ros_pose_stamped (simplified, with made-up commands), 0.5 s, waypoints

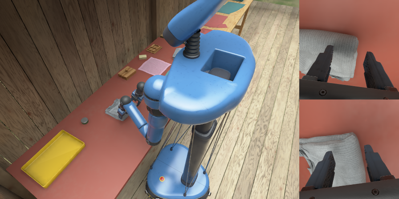R 483 -87 875, 34 3 -94, -94 0 -34, 53. L 481 77 883, 30 -7 -95, 13 99 -3, 55. Base. Camera -230 745 2055, 39 -57 -73, -85 -53 -3
right_pose: {position: {x: 0.4832, y: -0.0865, z: 0.8745}, orientation: {x: -0.697, y: 0.695, z: -0.112, w: 0.134}}
right_gripper: {position: 0.0534}
left_pose: {position: {x: 0.4812, y: 0.0770, z: 0.8831}, orientation: {x: 0.060, y: 0.986, z: -0.025, w: 0.153}}
left_gripper: {position: 0.0551}
base: {forward: 0.0000, left: 0.0000, turn_left: 0.000}

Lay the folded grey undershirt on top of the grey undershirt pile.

right_pose: {position: {x: 0.4871, y: -0.0860, z: 0.8709}, orientation: {x: -0.698, y: 0.698, z: -0.098, w: 0.127}}
left_pose: {position: {x: 0.4856, y: 0.0760, z: 0.8798}, orientation: {x: -0.288, y: 0.946, z: -0.073, w: 0.126}}
base: {forward: 0.0000, left: 0.0000, turn_left: 0.001}
